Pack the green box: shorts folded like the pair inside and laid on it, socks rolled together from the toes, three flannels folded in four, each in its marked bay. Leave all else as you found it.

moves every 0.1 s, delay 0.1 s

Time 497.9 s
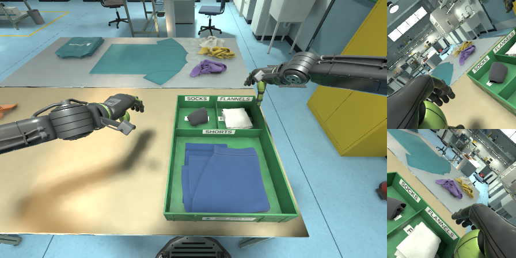C550 R559598379496599516476483596096t515490624i520604625m504601626r488602622l472597606e610533289 L453598345509594533475534409050t515486625i521421625m504421625r487421622l472418609e375556269 E500550

Rl500506497
R500499496t500508501i500495500m500496499r500495500l500497502 L500499500
R497499481502499500500 L497496507499500500500
R494498464503497501500t500512501i500490500m500491500r500490500l500492504 L494492514497501501500
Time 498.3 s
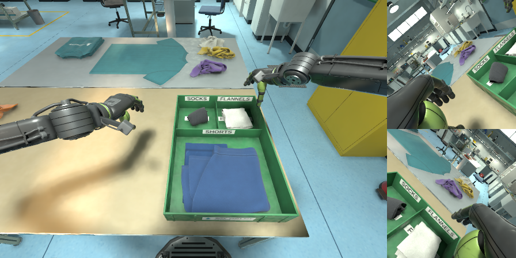C550 R559598378496598517476483596094t515493624i520600626m504603625r488604622l472600604e610533288 L453598345509594533475534409050t515486625i521421625m504421625r487421622l472418609e375556269 E500550

R492497456504496501500i501494499m500488500r500488500l500492503 L494490517496501501500
R492498455504497501500t500510500i501494498m500488500r500488500l500492503 L494490517497501501500
R492500456504496501500t500512500i500492499m500488500r500488500l500490502e518508477 L493491518497501501500
R492499460503496502500t500511500i500489500m500488500r500489500l500492501 L493492517497501501500
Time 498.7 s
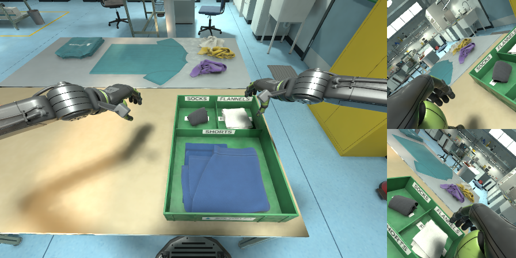C550 R555598361494597523472476593070t515505625i521590625m504590625r488590622l472590609e619536278 L449595353508596528474529408050t515486625i521421625m504421625r487421622l472418609e376554272 E500550

R494498475t500504500i500497500m500499500r500495500l500496500 L496494511
R498500490500499500500t501516498i500492499m500496499r500496500l500497500
Rt500502500i500498500m500498500
Rt501515497i500490499m500492499
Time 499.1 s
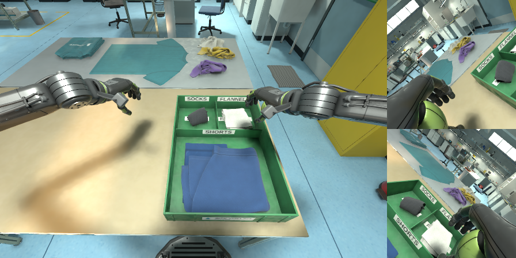C550 R553598352492596525469474591047t516519624i521580625m504583625r488581622l472583609e624539272 L448593357507596525473526407050t515486625i521421625m504421625r487421622l472418609e377553274 E500550

Rt499494501i500500501m500498501
Ri500501500
B498503500
Rt500497500i500501500 B490513499
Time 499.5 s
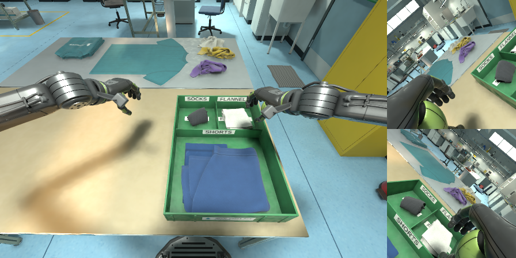C550 R553598352492597525469474592048t515516625i521579625m504579626r488580622l472582609e624539272 L448593357507596525473526407050t515486625i521421625m504421625r487421622l472418609e377553274 E500550

B481526497
B473536496
B469541496
B470541496
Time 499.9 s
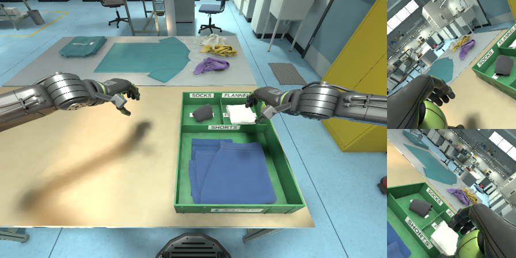C550 R552598351492597525469474592050t515514624i521579625m504579626r488580622l472582609e624538273 L447593356507596525473526407050t515486625i521421625m504421625r487421622l472418609e377552274 E500550

B475534497
R505503504 B483522498
B493509499
B500504499
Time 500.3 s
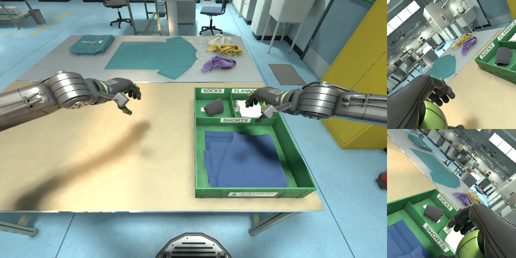C550 R554598353493596525469474591050t515514624i521579625m504579626r488580622l472582609e627539274 L449593358508596526473527408050t515486625i521421625m504421625r487421622l472418609e380553277 E500550

B501506500
B500512500
B499518501
B499524500
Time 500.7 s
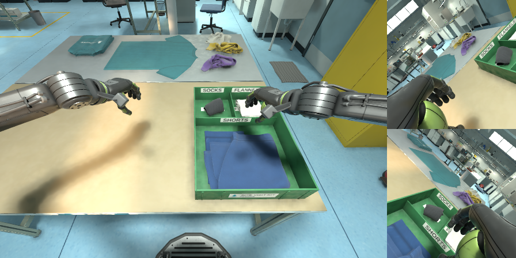C550 R552599352491597524469474592050t515514624i521579625m504579626r488580622l472582609e622539271 L448593357507597525473526407050t515486625i521421625m504421625r487421622l472418609e376553273 E500550

L495499497 B499529500
B499533500
B498537500
B498541500
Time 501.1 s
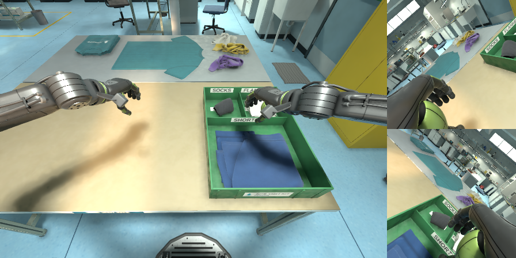C550 R553598352492596525469474591050t515514624i521579625m504579626r488580622l472582609e624539272 L448593357507596525473527408050t515486625i521421625m504421625r487421622l472418609e377553274 E500550

B498545500
B498549500
B498552501
B498556501
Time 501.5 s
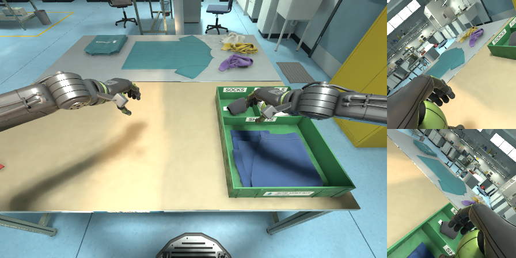C550 R553598352492597525469474592050t515514624i521579625m504579626r488580622l472582609e626539272 L448593357507596525473526408050t515486625i521421625m504421625r487421622l472418609e379553274 E500550

B498558500
B498561500
B497563500
B497565500
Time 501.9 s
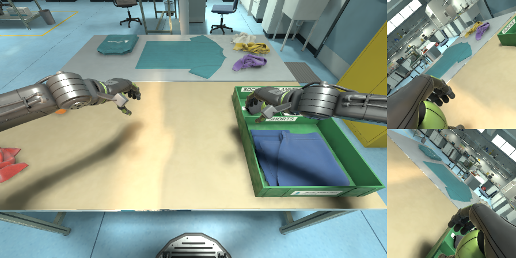C550 R553598352492597525469474592050t515514624i521579625m504579626r488580622l472582609e627539272 L448593357507596525473526407050t515486625i521421625m504421625r487421622l472418609e380553274 E500550

B497566500
B497567501
B497568500
B498568500
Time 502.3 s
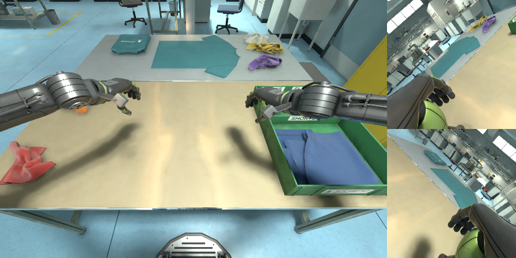C550 R553598352492597525469474592050t515514624i521579625m504579626r488580622l472582609e624539272 L448593357507596525473526407050t515486625i521421625m504421625r487421622l472418609e377553274 E500550

B498567500
B497566501
B497566500
B497565500
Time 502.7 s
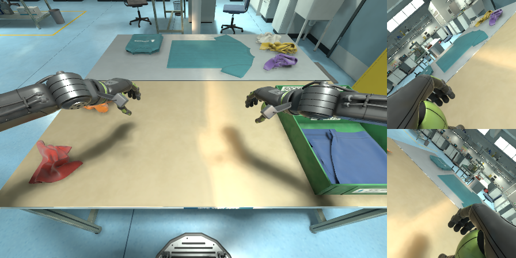C550 R553598352492597525469474592050t515514624i521579625m504579626r488580622l472582609e627539272 L448593357507596525473526407050t515486625i521421625m504421625r487421622l472418609e381553274 E500550

B497563500
B498560501
B498557500
B498555500
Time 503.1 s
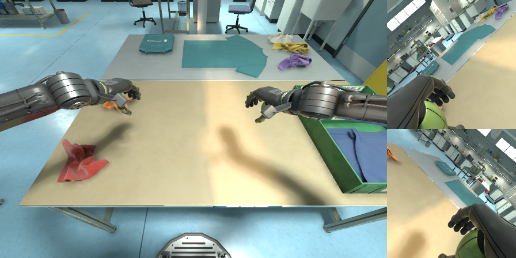C550 R553598352492597525469474591050t515514624i521579625m504579626r488580622l472582609e627539272 L448593357508596525473527408050t515486625i521421625m504421625r487421622l472418609e381553275 E500550

B498552500
B498548500
B498544500
B498540500
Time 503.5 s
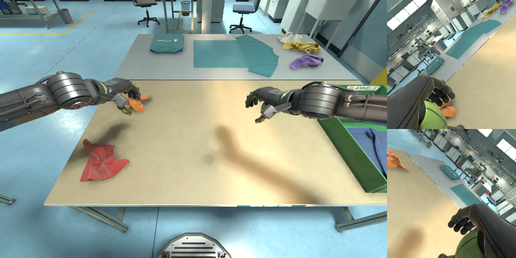C550 R553598352492597525469474592050t515514624i521579625m504579626r488580622l472582609e627539272 L448593357508596525473526407050t515486625i521421625m504421625r487421622l472418609e380553274 E500550

B498536500
B499531500
B499526501
B499521501
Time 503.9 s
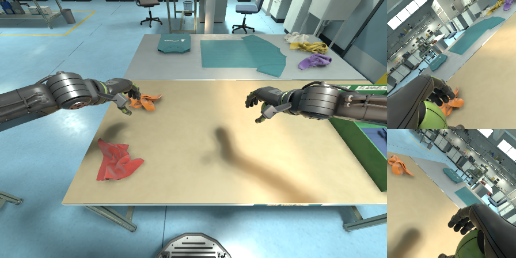C550 R554598352492597525469474592050t515514624i521579625m504579626r488580622l472582609e626539272 L448593357508596525473527408050t515486625i521421625m504421625r487421622l472418609e379553274 E500550

B499517500
B500512499
B500506500
hold
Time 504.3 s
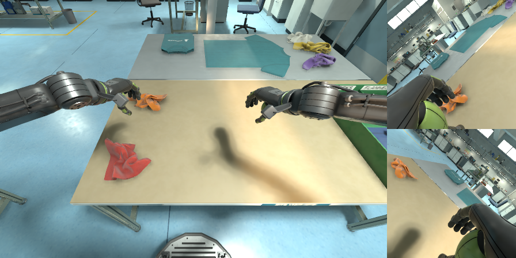C550 R554598352492597525469474592050t515514624i521579625m504579626r488580622l472582609e625539272 L448593357508596525473527408050t515486625i521421625m504421625r487421622l472418609e378553274 E500550

hold
hold
hold
hold
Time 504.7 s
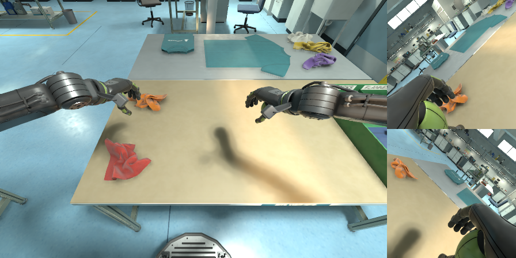C550 R553598352492597525469474592050t515514624i521579625m504579626r488580622l472582609e623539272 L448593357507596525473526408050t515486625i521421625m504421625r487421622l472418609e377553274 E500550

hold
B495505500
B485513500
B474522499
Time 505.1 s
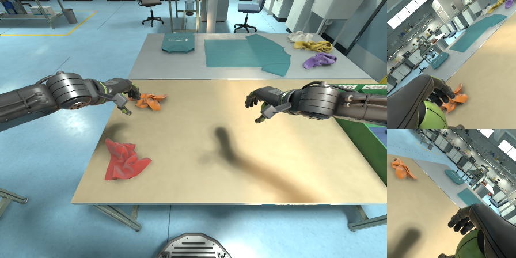C550 R553599352492597524469474592050t515514624i521579625m504579626r488580622l472582609e623538271 L448594356507597525473526407050t515486625i521421625m504421625r487421622l472418609e376552273 E500550

B465530499
B458536499
B455539499
B456539498
